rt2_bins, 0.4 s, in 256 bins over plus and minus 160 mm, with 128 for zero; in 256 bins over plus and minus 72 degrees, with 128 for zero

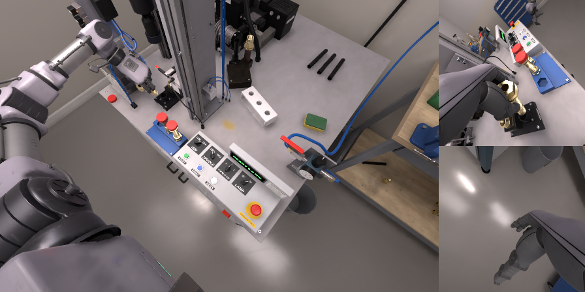R 7 -414 589, -67 -19 -72, 73 -5 -68, 96, tips 15 -12 123, 26 106 124, 5 106 125, -16 106 122, -40 102 103. L 397 594 1025, 17 5 -98, -16 99 2, 15, tips 16 -31 124, 22 -62 125, 5 -61 125, -12 -42 56, -28 -40 51. Base. Head 40 68. Camera 203 36 1635, 29 24 -93, 64 -77 0

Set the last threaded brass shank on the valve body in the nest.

0 128 128 128 128 128 128 0 128 128 128 128 128 128 128 128 128 128 128 128 128 128 128 152 149 128 114 138 181 254 128 128 128 128 128 128 128 128 128 128 128 128 128 128 128 128 128 128 128 128
